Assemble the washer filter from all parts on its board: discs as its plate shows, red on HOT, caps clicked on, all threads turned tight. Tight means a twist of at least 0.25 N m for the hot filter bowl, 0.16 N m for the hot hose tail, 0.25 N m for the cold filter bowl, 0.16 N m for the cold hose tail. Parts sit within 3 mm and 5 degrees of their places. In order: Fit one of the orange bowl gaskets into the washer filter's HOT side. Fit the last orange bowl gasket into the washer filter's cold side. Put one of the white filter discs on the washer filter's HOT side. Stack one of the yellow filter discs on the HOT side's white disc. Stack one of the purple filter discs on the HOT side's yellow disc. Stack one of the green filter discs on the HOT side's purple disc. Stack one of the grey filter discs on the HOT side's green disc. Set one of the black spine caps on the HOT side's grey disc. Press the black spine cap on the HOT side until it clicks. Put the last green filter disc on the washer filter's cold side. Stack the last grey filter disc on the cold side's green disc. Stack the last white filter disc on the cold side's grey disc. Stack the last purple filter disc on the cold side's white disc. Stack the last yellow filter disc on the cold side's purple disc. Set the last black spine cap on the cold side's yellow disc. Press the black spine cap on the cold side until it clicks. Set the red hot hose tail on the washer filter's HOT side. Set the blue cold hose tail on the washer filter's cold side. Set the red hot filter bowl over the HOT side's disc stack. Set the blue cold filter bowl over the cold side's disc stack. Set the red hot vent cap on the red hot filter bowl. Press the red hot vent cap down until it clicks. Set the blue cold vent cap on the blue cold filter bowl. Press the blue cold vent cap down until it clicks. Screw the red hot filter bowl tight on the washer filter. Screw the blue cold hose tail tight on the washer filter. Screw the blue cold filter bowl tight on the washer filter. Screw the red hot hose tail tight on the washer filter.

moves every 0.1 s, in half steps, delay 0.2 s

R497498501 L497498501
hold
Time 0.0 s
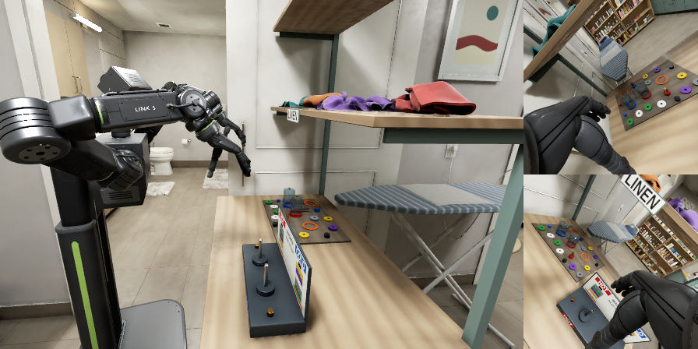C515 R475549417500600500594500534080t513490603i518589604m503590605r489590602l476588586e394517363 L467546522500600500406500466080t513510603i518411604m503410605r489410602l476412586e389494567

Ri501500500r500491501l500498501
Rm501500500r500464495l502480506
Ri502500500m502500500r502446473l505455497
Rr502456456l506448473
Rr502478462l504466460
hold
Rr500500495l500500487
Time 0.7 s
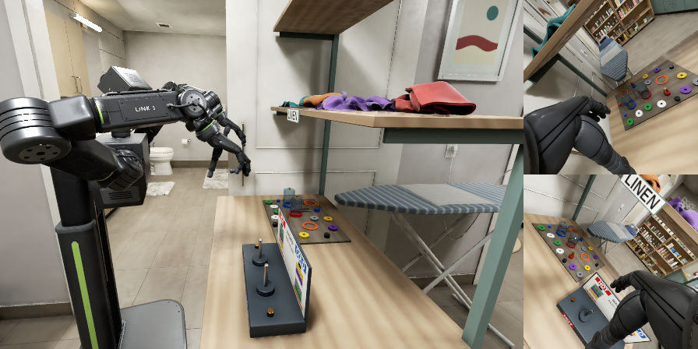C515 R475549417500600500594500534080t513490603i520589604m505590605r491534570l481536574e394517363 L467546522500600500406500466080t513510603i518411604m503410605r489410602l476412586e389494567

Rr500501496l500500496
R497496501r500501496l500500498 L497496501
R497486501r500500498e500488500 L497488501e500488500
R497472501r500500499e500474500 L497474501e500474500
R496456501e500458500 L496458501e500458500
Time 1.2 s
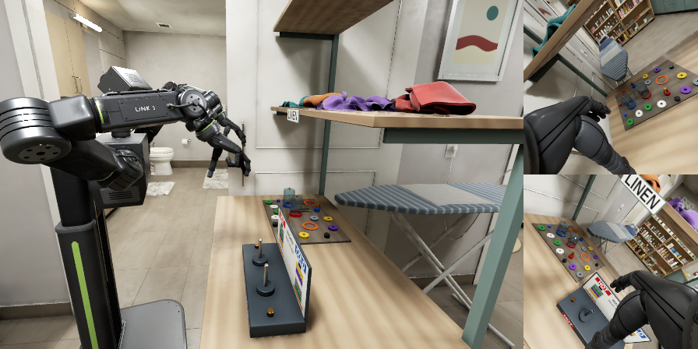C515 R475549417500600500594500534080t513489603i520589604m505590605r491534556l482533551e394517363 L467546522500600500406500466080t513510603i518411604m503410605r489410602l476412586e389494567

R496442501e502448501 L496444501e500448500
R496434501e502442501 L496434501e500444500
R497432501e502440501 L497432501e500442500
R497436501e502440501 L497436503e500442500
R497440501e502442501 L497440503e500442500
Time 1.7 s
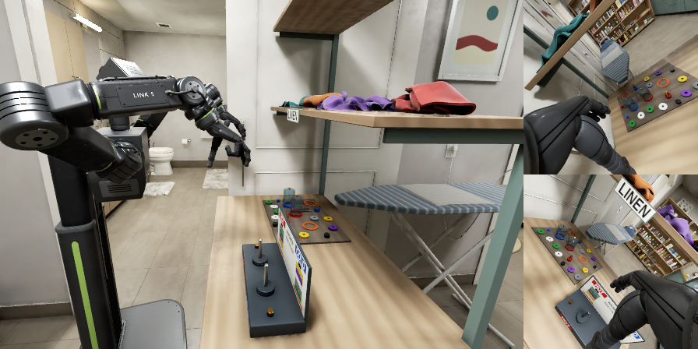C515 R475539417500600500594500534080t513489603i520589604m505590605r491534556l482533550e394507363 L466536522500600500406500466080t513510603i518411604m503410605r489410602l476412586e389484567

R497442503e502442501 L497440503e500444500
R497444503e502444501 L497444501e502444501
R497440503e502444501 L497440501e502444501
R497442501e500444500 L497444501e502444501
R497444501e500444500 L497444501e500444500
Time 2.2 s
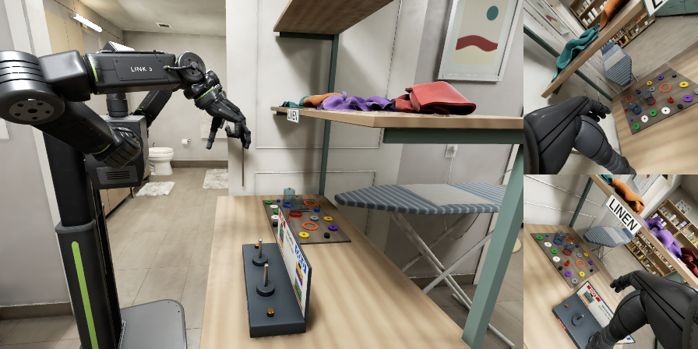C515 R475528417500600500594500534080t513489603i520589604m505590605r491534556l482533550e394495363 L466524522500600500406500466080t513510603i518411604m503410605r489410602l476412586e389473567

R496446501e500446500 L497446501e500444500
R496444501e500446500 L497444501e500444500
R496442501e500446500 L497444501e500444500
R497444501e502444501 L497444501e502446501
R497444501e502444501 L497444501e502446501
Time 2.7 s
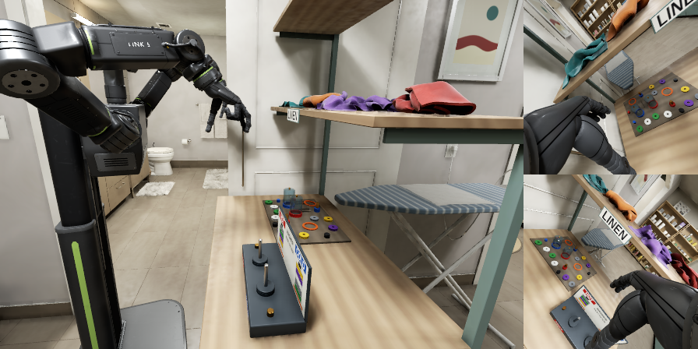C515 R475516417500600500594500534080t513489603i520589604m505590605r491534556l482533550e394484363 L467513522500600500406500466080t513510603i518411604m503410605r489410602l476412586e389462567

R497450501e500446500 L497450503e502446501
R497458501e501450498 L497460503e502450501
Re501466498 L495474502e502466501
hold
hold
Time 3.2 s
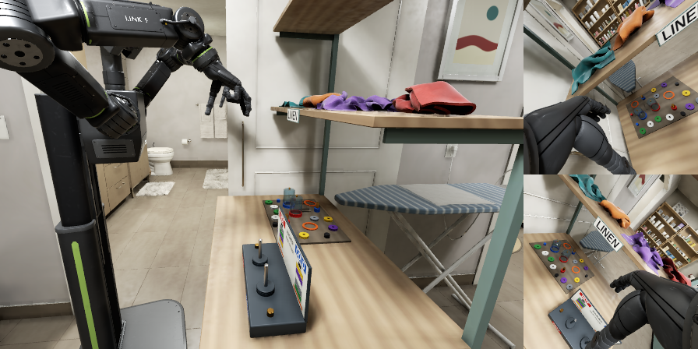C515 R475507417500600500594500534080t513489603i520589604m505590605r491534556l482533550e394474363 L467504522500600500406500466080t513510603i518411604m503410605r489410602l476412586e389452567

L497498501
L497498501
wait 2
B500500502
B498500511
B495500526
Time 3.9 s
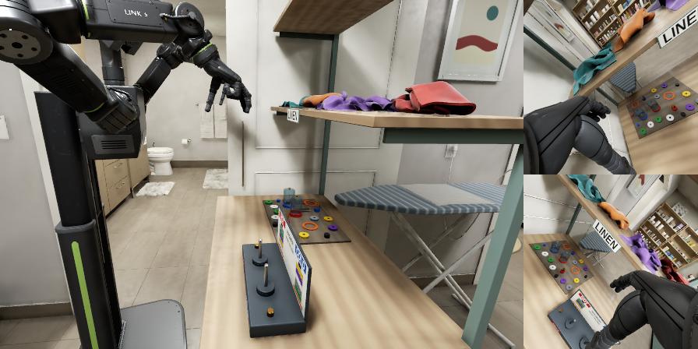C515 R475506417500600500594500534080t513489603i520589604m505590605r491534556l482533550e394474363 L466503522500600500406500466080t513510603i518411604m503410605r489410602l476412586e389451567

R495496502 B492500543
B490500557
B488500567
B486500572
B486500572
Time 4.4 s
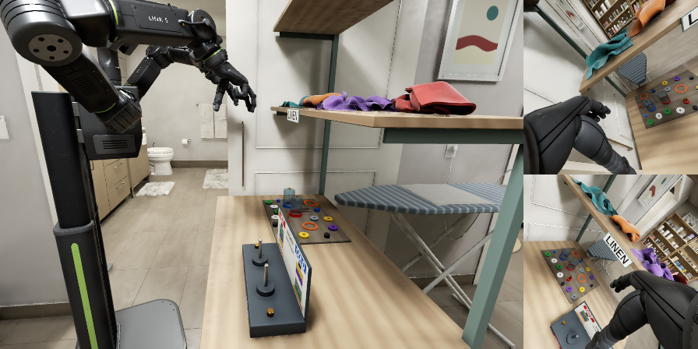C515 R479506438500600500586500551080t513489603i520589604m505590605r491534556l482533550e408473369 L451503540500600500414500449080t513510603i518411604m503410605r489410602l476412586e370451569

B488500568
B490500560
B492500548
B494500532
B497500514
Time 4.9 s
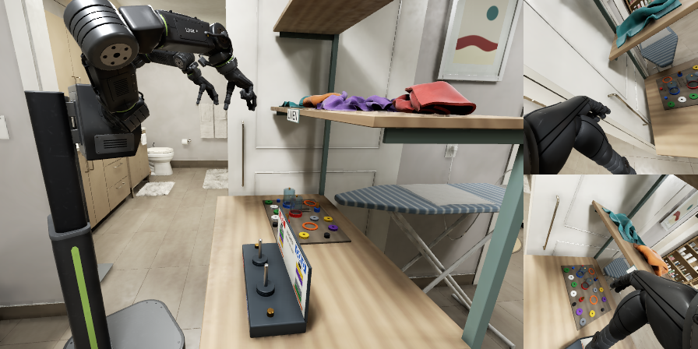C515 R479506461500600500574500567080t513489603i520589604m505590605r491534556l482533550e425473381 L431503555500600500426500433080t513510603i518411604m503410605r489410602l476412586e343451567

hold
hold
hold
hold
hold
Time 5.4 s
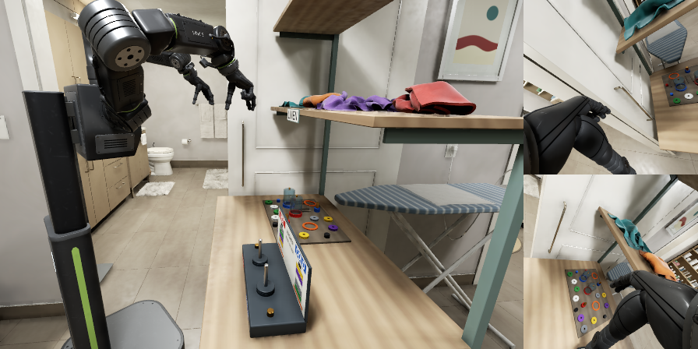C515 R479506463500600500572500569080t513489603i520589604m505590605r491534556l482533550e427473382 L429503557500600500428500431080t513510603i518411604m503410605r489410602l476412586e340451566

hold
R497502503498498499500
R500514513496494499500e523508508
R502534530494486500500e548518514
R504558550492478499500e574534524
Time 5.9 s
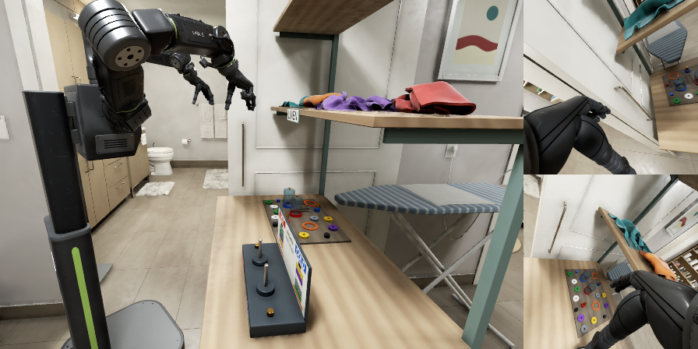C515 R479506464500600499572501570080t513489603i520589604m505590605r491534556l482533550e427474382 L428503557500600500428500431080t513510603i518411604m503410605r489410602l476412586e340451566

R506582568490470499500e597554531
R503602577492464499500e610580538
R499620582496464501500e613612541
R493634580504466501500e603646540
R490642571512474502500e581678534
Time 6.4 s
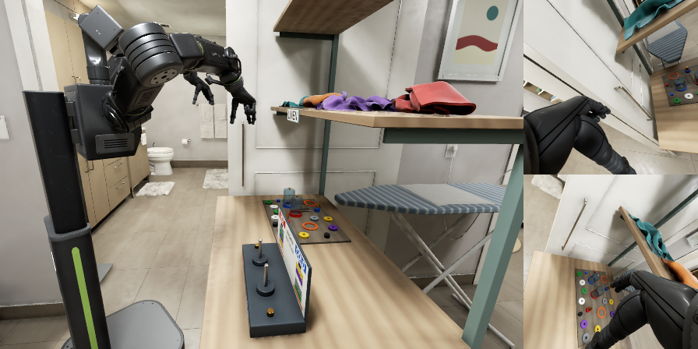C515 R480523476501600493556506582080t513489603i520589604m505590605r491534556l482533550e445485388 L429503557500600500428500431080t513510603i518411604m503410605r489410602l476412586e340451566

R490646554518486502500e547702523 Le500500500
R493648527520500503500e506714508
R498646495520518503500e460712493
R502642458516532503500e417696478
R505636424510544501500e385666466
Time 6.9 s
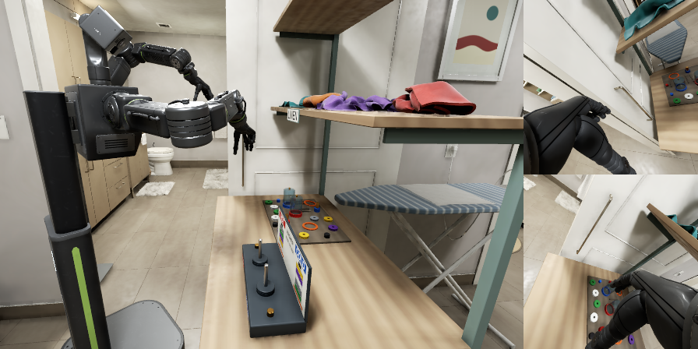C515 R479552487499600503549498587080t513489603i520589604m505590605r491534556l482533550e454523393 L429503557500600500428500431080t513510603i518411604m503410605r489410602l476412586e340451566

R504628398502550501500e364632459
R501616380494552500500e359598460
R496596376487550500500
R491576387485542499500
R489552409485532499500
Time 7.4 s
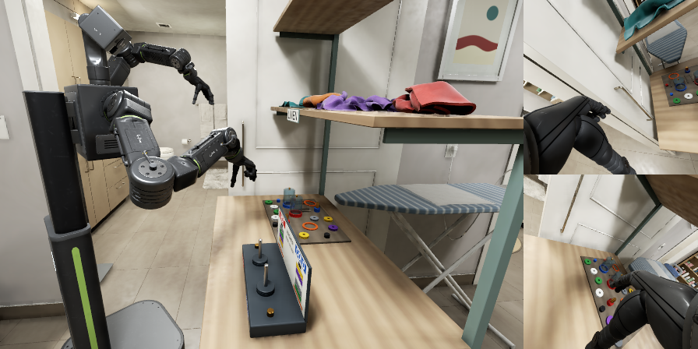C515 R481576468499600506574496567080t513489603i520589604m505590605r491534556l482533550e429550385 L428503557500600500428500431080t513510603i518411604m503410605r489410602l476412586e340451566

R491532442490520499500
hold
hold
hold
hold
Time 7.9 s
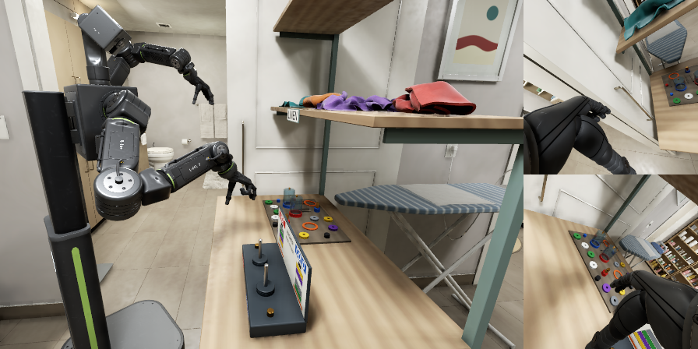C515 R480584456500600500583500556080t513489603i520589604m505590605r491534556l482533550e417553382 L429503557500600500428500431080t513510603i518411604m503410605r489410602l476412586e340451566

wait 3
R496496501
hold
R496496501
hold
hold
B501500502
B505500511
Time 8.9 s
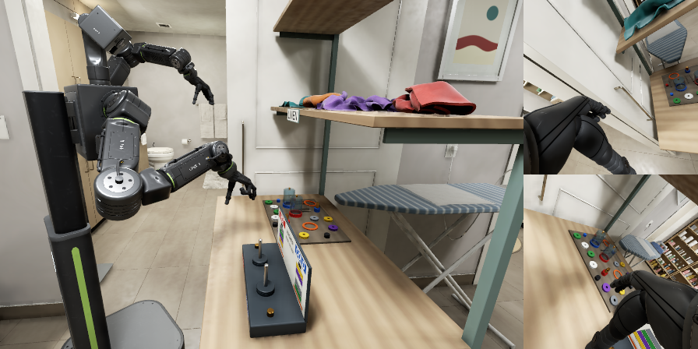C515 R479583456500600500583500556080t513489603i520589604m505590605r491534556l482533550e417553382 L429503557500600500428500431080t513510603i518411604m503410605r489410602l476412586e340451566

B512500526
B520500542
B526501555
B531501565
B534502572
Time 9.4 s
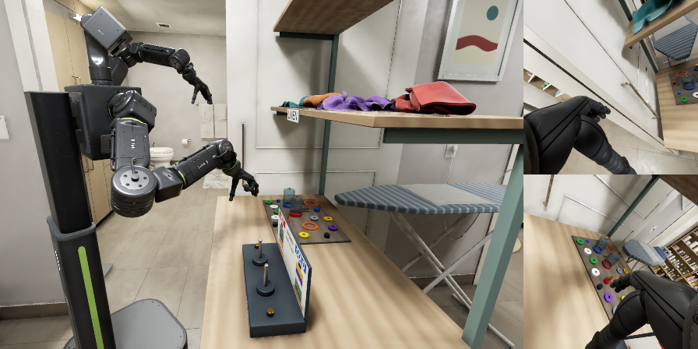C515 R484583471500600500578500563080t513489603i520589604m505590605r491534556l482533550e432553396 L424502566500600500434500425080t513510603i518411604m503410605r489410602l476412586e334451570

B535502575
B535502574
B533501570
B529501563
B524501553
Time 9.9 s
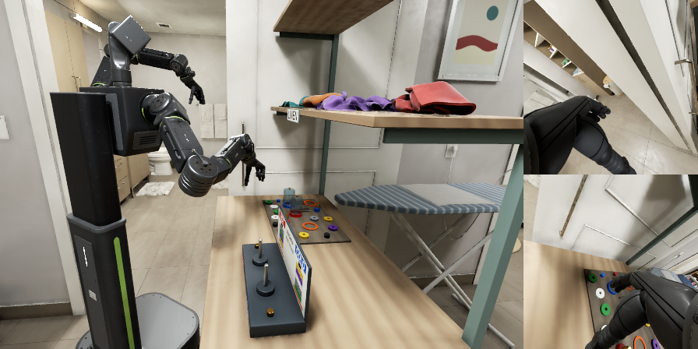C515 R490583520500600500559500581080t513489603i520589604m505590605r491534556l482533550e459553433 L408503597500600500456500410080t513510603i518411604m503410605r489410602l476412586e320451577

B518501540
B511500524
hold
hold
hold
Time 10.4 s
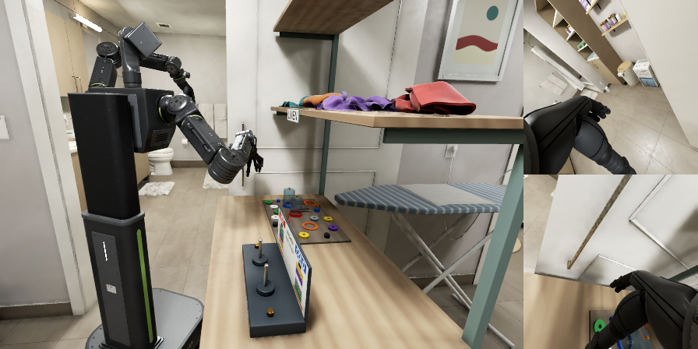C515 R488583548500600500546500589080t513489603i520589604m505590605r491534556l482533550e468553453 L395503612500600500469500405080t513510603i518411604m503410605r489410602l476412586e312451578

hold
hold
hold
hold
hold
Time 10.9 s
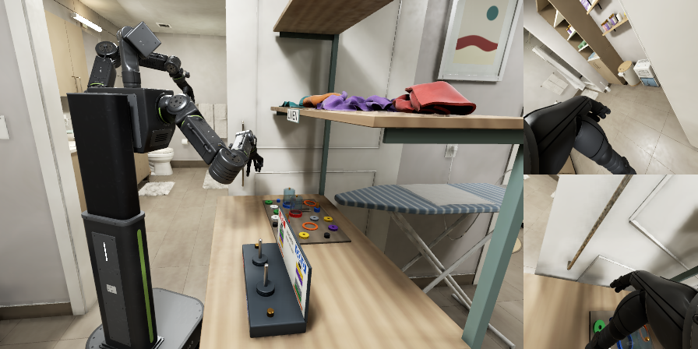C515 R488583547500600500547500588080t513489603i520589604m505590605r491534556l482533550e468553453 L396503611500600500469500405080t513510603i518411604m503410605r489410602l476412586e313451578

R502494488t500501500i500497501m500499500
R507492479500502500500t500506501i500492501m500493500
R516496461500504500500t500510501i500493501m500489500
R524506443i500495500m500495500
R536516419500506500500i500497500m500495500
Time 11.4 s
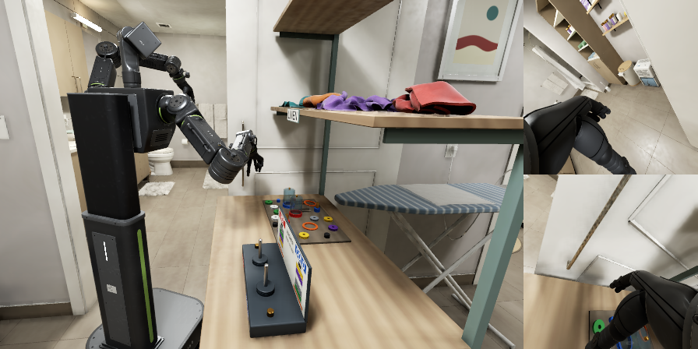C515 R489583545500600500547500588079t513493604i520583606m505586605r491534556l482533550e467553451 L396503611500600500469500405080t513510603i518411604m503410605r489410602l476412586e313451578

R547524400500508500500t500509501i500495501m500496500r500500499l501500499
R558530389501510498500t500501500i500498500m500498500e416506450
R564534382501512498500m500499500e412524467
R568536384499514497500e419534485
R571536387498516499500l500500501e439522487
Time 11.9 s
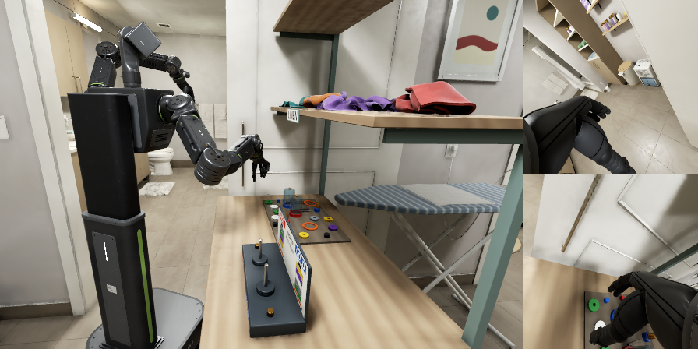C515 R498587528500600501551500586062t513503605i520578606m505578605r491534555l482533550e453553441 L396503611500600500469500405080t513510603i518411604m503410605r489410602l476412586e313451578

R576536391498518499500
R580538392500520500500
R587538397500522500500
R591540402498522499500
R598540413498522499500
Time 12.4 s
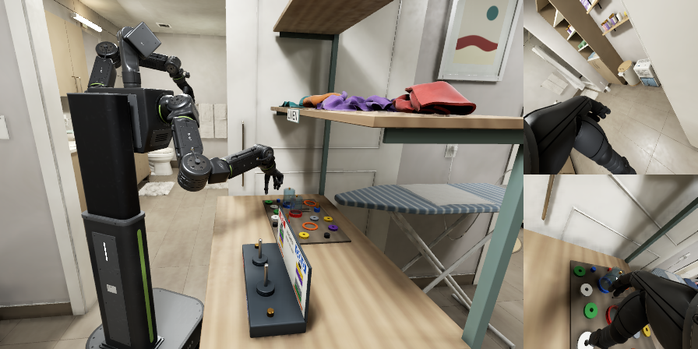C515 R513594506499600501561500580065t513501604i520578605m505578605r491534555l482533550e445555438 L396503611500600500469500405080t513510603i518411604m503410605r489410602l476412586e313451578

R603542421499522497500
R608546432499520497500
R609550442499518497500
R599548458498514499500
R586544473499512497500
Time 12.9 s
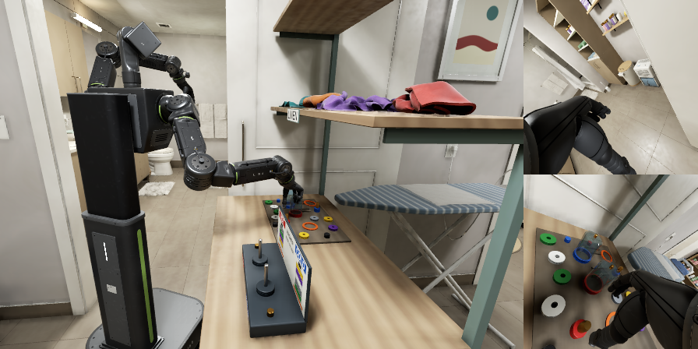C515 R534603490499600501571500570065t513501604i520578605m505578605r491534555l482533550e453555442 L396503611500600500469500405080t513510603i518411604m503410605r489410602l476412586e313451578

R565536484
R545528492499506497500
R524520498
R513512500498504499500
R504506499
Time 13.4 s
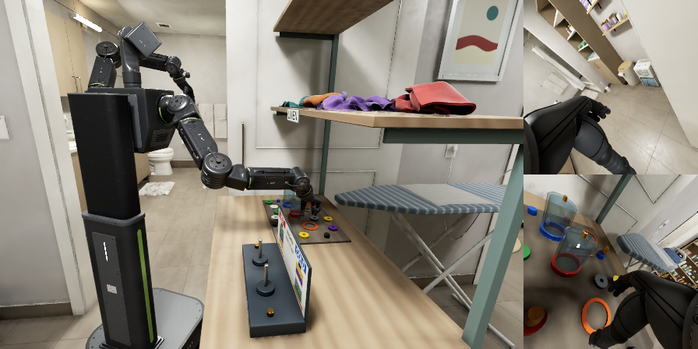C515 R548612485500600501576500565065t513501604i520578605m505578605r491534555l482533550e462556450 L396503611500600500469500405080t513510603i518411604m503410605r489410602l476412586e313451578

hold
hold
hold
R497510501499500497500
R497520501
R496528501497500497500
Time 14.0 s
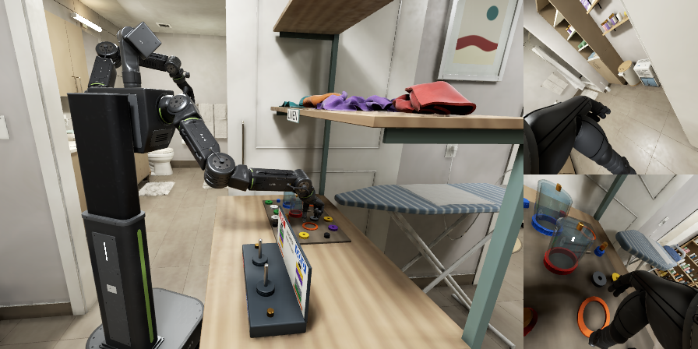C515 R550613485500600500577500564065t513501604i520578605m505578605r491534555l482533550e463557451 L396503611500600500469500405080t513510603i518411604m503410605r489410602l476412586e313451578

R497530501
R496528501
R498524499
R498518499
R498512499
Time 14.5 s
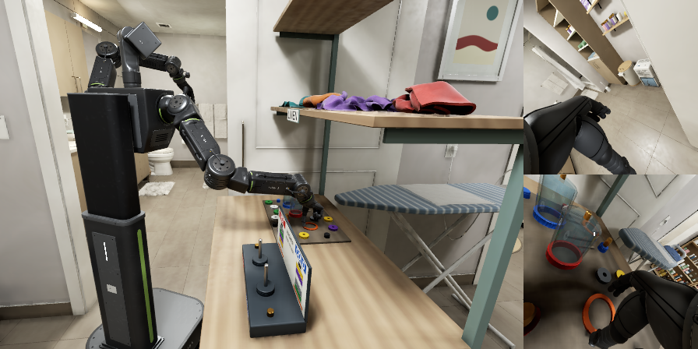C515 R549619485501600498577500564065t513501604i520578605m505578605r491534555l482533550e462559453 L396503611500600500469500405080t513510603i518411604m503410605r489410602l476412586e313451578

hold
R496504499
hold
hold
hold
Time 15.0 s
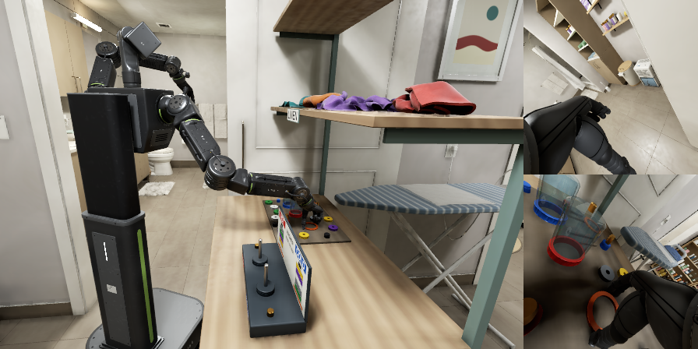C515 R550621485502600498577500564065t513500604i520578605m505578605r491534555l482533550e462559453 L395503611500600500469500405080t513510603i518411604m503410605r489410602l476412586e313451578

R498502499t500506500i500495500m500495500
R498500499
hold
Rt500506500i500495500m500495500
Rt500501500i500495500m500495500
Rt500501500i500499500m500499500
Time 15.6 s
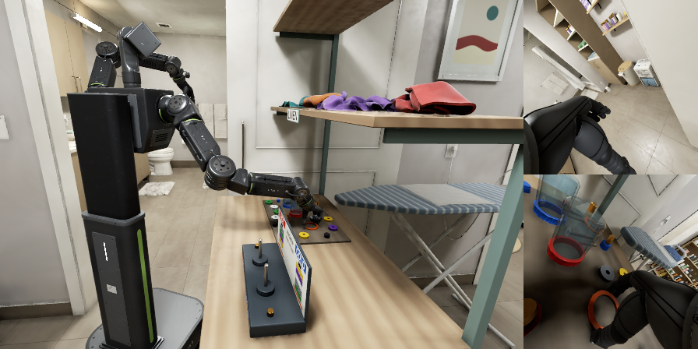C515 R550621485502600499577500564059t513504604i520575605m505576605r491534555l482533550e463559453 L396503611500600500469500405080t513510603i518411604m503410605r489410602l476412586e313451578

Rt501515500i500493501m500493500l500500499
Rt502530496i499487500m500487499r500500498l500500498
Rt503540491i499480499m500481497l501500498
Rt502533494i499483499m500484498r500500497l501500498
Rt502526494i499485498m500485497l501500498
Rt502526493r500500498
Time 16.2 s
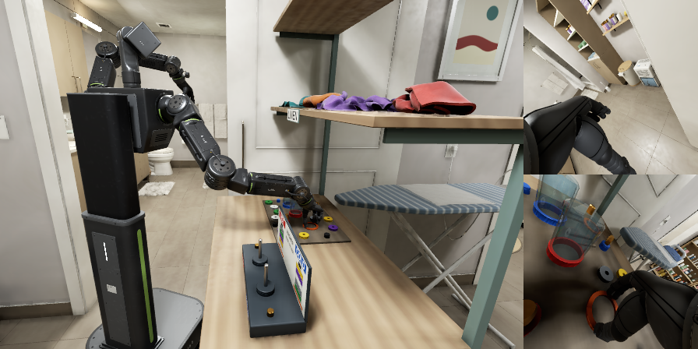C515 R550620485502600499577500564045t512513604i521570606m504572605r492534553l483533548e463559453 L395503611500600500469500405080t513510603i518411604m503410605r489410602l476412586e313451578

R496504499t503527493i498486498m501484497r500500498l500500498
Rt503529492i498485498r500500498l500500498
R496502499
R496504499t503531491i498484498m501483497r500501498l500501498
R496506499t503532490m501482496
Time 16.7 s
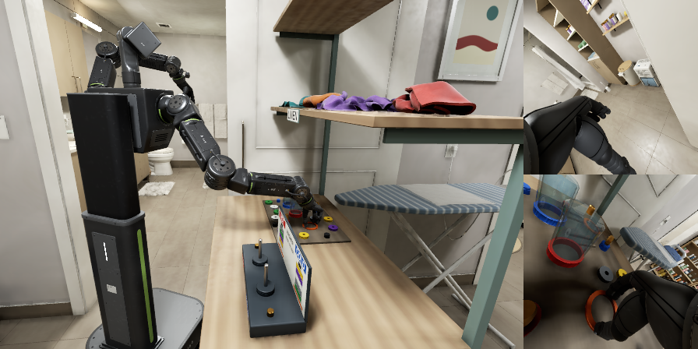C515 R550620485502600498577500564045t512513605i521569606m504572605r492534550l482533545e463559453 L396503611500600500469500405080t513510603i518411604m503410605r489410602l476412586e313451578

R496508499t503533489i498483497
hold
Rt503534489i498482497m501481496r500501499l500501499
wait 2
R496504499t503533490i498483497m501482496r500501499
R497498497501500503500t503530491i498485497m501483496
R495488496t503528492i498486498m501484497
R494476494503502503500t502527493m501485497
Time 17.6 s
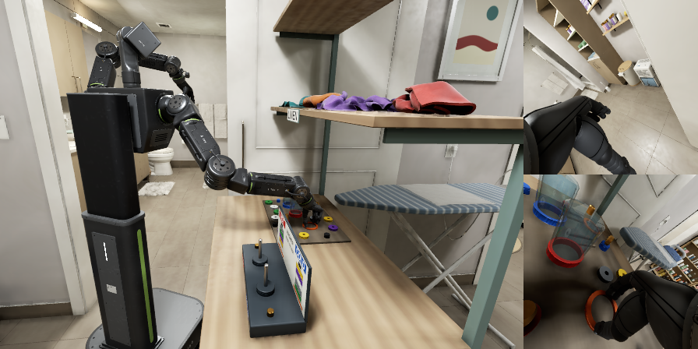C515 R550620485502600499577500564045t512513605i521569605m504572605r492536547l482535543e463559453 L395503611500600500469500405080t513510603i518411604m503410605r489410602l476412586e313451578

R491456489502504501500t502526493i498487498
R486436478502508501500t502526494m500486497
R477416462502512501500t502525494
R468400447502518501500
R457392434502522501500
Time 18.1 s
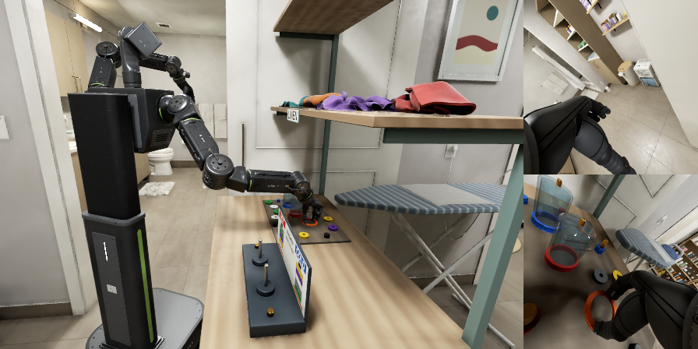C515 R548611482500600500579500561045t513512605i521569605m504571605r492536547l482535543e460556448 L396503611500600500469500405080t513510603i518411604m503410605r489410602l476412586e313451578

R448390425500524500500t501514495i499489498m500489498e435484450
R440394416500526500500t498488505i501503502m501503503r500498508l501498507e427490456
R451422432500520500500t498489506i501501502m501500503
R468454457t498490505i501501502m501500502
Rt499500502l500500502
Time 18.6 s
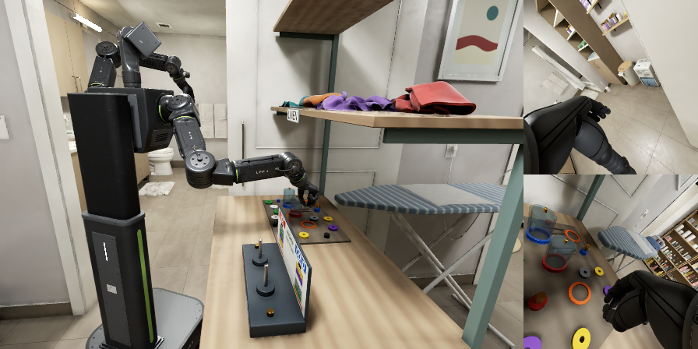C515 R538590467501600500588499547017t513528604i520557605m505558605r492534554l482533549e447553438 L395503611500600500469500405080t513510603i518411604m503410605r489410602l476412586e313451578

Rt500504500i500495500m500495500
Rt500504500i500495500m500496500
Rt500505500i500495500m500496500
Ri500495500m500495500
Rt500504500i500495500
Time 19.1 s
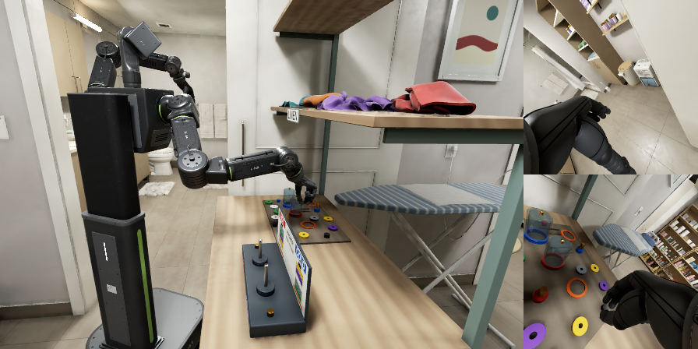C515 R537589466500600500589499546007t513531604i520551605m505552605r492534555l482533550e446552437 L396503611500600500469500405080t513510603i518411604m503410605r489410602l476412586e313451578

Rt500504500i500495500m500495500
R499500502t500491500i500506500m500505500
R504500506t500485500i500513500m500512500
R508510513500502500500t500480500i500517500m500517500
R513526524t500480500i500519500m500518500
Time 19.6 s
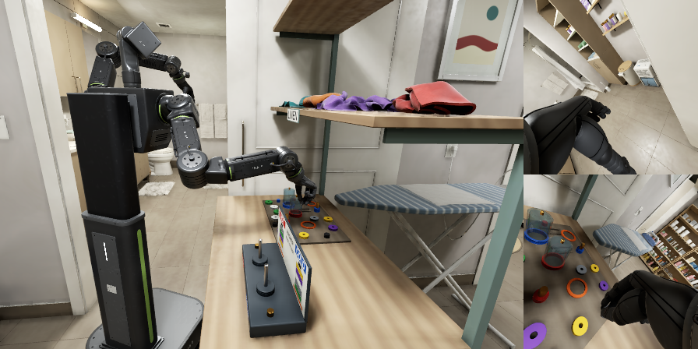C515 R538589467500600500589500546011t513528605i520552606m505552605r492534555l482533550e446552437 L396503611500600500469500405080t513510603i518411604m503410605r489410602l476412586e313451578

R519546536500504500500t500480500i500518500m500518500
R525564549500504500500t500484500i500516500m500515500
R528574560498508499500
R531578570498512499500
R528572571498514499500
